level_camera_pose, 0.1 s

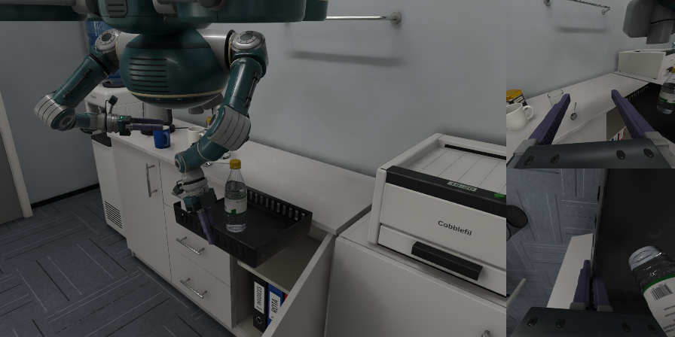R -111 565 858, 27 94 -20, 68 -4 73, 3. L -330 347 1247, 97 11 22, 22 -2 -98, 80. Camera 1357, 0 38 92, 100 0 0
R472641464527594480568496573003 L417587562597511522522498402080

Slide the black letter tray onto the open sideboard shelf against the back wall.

R473641465529594482568493573000 L418587562
